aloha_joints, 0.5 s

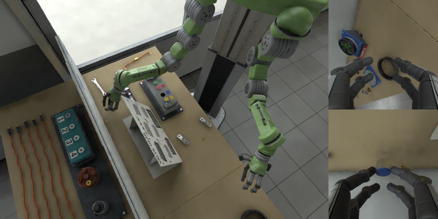R joints 26 12 13 78 23 -82 -66, 613 -453 66, 51 -25 -82, 44 90 0, 26, tips 18 -21 147, 18 21 147, -18 15 145, -18 -15 146. L joints 27 -24 76 61 32 -84 10, 582 418 199, 64 19 -75, -73 -15 -66, 40, tips 18 28 147, 18 -28 147, -18 -27 147, -18 28 146. Torso joints 750. Base. Camera 893 127 1119, -39 -24 -89, -57 82 3
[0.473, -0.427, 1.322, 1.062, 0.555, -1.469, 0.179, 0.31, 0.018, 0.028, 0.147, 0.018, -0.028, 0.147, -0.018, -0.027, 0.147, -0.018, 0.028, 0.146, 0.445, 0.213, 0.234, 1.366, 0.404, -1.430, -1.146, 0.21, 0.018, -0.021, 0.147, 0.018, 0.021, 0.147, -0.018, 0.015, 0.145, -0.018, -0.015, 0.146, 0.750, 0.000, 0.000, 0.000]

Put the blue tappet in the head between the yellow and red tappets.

[0.473, -0.425, 1.321, 1.060, 0.555, -1.468, 0.179, 0.31, 0.018, 0.028, 0.147, 0.018, -0.028, 0.147, -0.018, -0.027, 0.146, -0.018, 0.028, 0.146, 0.399, -0.166, 0.430, 1.772, 0.434, -1.772, -0.828, 0.09, 0.018, -0.016, 0.145, 0.018, 0.015, 0.145, -0.018, 0.014, 0.144, -0.018, -0.013, 0.145, 0.751, 0.000, 0.000, 0.000]
